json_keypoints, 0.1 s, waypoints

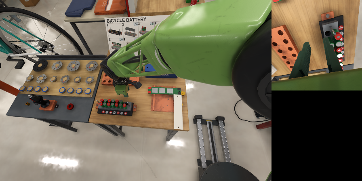R 907 94 112, 0 0 -100, -64 77 0, 30. Camera 595 225 727, 41 -25 -88, -69 -71 -12
{"arm": {"points": [906.9, 93.7, 232.1, 923.0, 74.5, 112.1, 890.8, 113.0, 112.1]}}

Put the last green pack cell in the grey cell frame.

{"arm": {"points": [962.3, -13.4, 213.5, 978.5, -32.8, 93.5, 946.4, 5.7, 93.5]}}
